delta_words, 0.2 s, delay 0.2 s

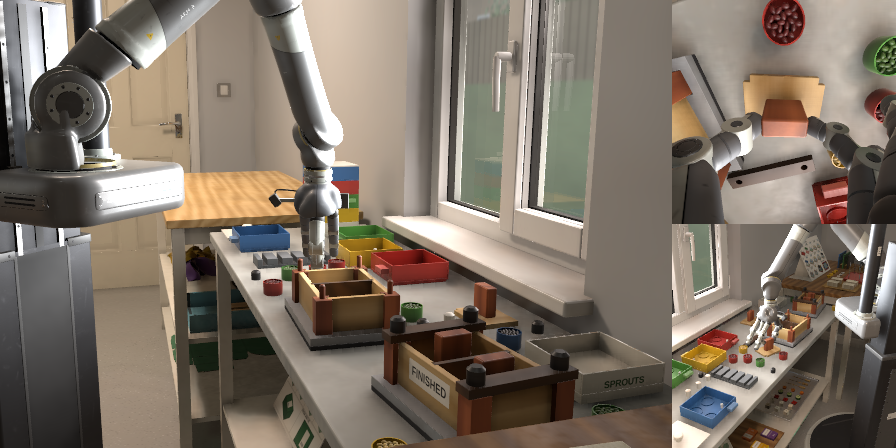R -37 347 1410, 0 100 3, 3 -3 100, 41, tips 0 -33 175, 30 104 172, 0 31 177, -30 105 171. Base. Camera 1176, 0 18 98, 100 0 0

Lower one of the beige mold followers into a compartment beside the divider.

R right 3 up 54 near 11 close 15t500529490i500492504m500458482r500493504 B500500500
